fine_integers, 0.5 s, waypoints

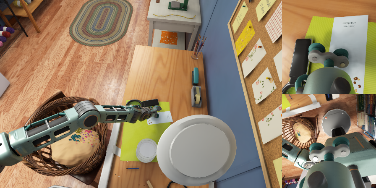R 312 62 643, 0 0 -100, 0 -100 0, 40. L 635 736 30, 50 51 -70, 19 -85 -49, 40. Camera 588 182 1030, -6 56 -83, 99 14 2
31159,6161,64272,31411,-18,-10,4000,63537,73644,3025,-24843,-649,-7424,4000

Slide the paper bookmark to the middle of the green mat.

31166,6123,64271,31413,-18,-10,4000,63062,72987,1530,-25015,-871,-7475,4000
